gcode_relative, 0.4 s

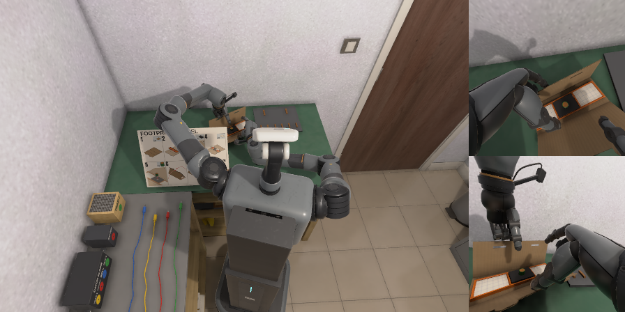R 585 219 957, 51 55 -66, 82 -10 56, 59, tips 17 -5 124, 28 97 125, 6 44 75, -13 40 66. L 628 326 956, -7 -36 -93, -68 -67 31, 48, tips 17 -2 124, 28 -90 125, 6 -43 75, -13 -40 67. Base. Camera -421 -17 2026, 59 17 -79, 25 -97 -2

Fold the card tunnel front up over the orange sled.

T1 G91 G1 X1.0 Y0.5 Z0.1 A0.0 B0.0 C0.0 S58.7
T2 G91 G1 X-1.1 Y-2.2 Z0.0 A0.0 B0.0 C0.0 S47.9
